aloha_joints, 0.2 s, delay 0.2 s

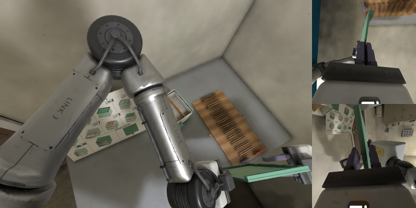R joints 81 83 -103 115 150 -73 -108, 325 -311 348, -37 84 -40, -90 -42 -6, 28. L joints 97 -6 -107 133 36 -68 -91, 254 -170 358, 33 -62 -71, 91 42 6, 5. Torso joints 589. Base. Head 17 66. Camera 217 18 815, 39 12 -91, 30 -95 0
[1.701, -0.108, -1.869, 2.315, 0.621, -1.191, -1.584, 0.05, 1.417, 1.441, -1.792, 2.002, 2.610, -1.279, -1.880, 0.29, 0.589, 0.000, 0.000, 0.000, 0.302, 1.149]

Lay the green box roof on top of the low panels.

[1.701, -0.107, -1.869, 2.316, 0.616, -1.192, -1.583, 0.00, 1.428, 1.451, -1.770, 1.947, 2.624, -1.351, -1.886, 0.29, 0.589, 0.000, 0.000, 0.000, 0.302, 1.149]
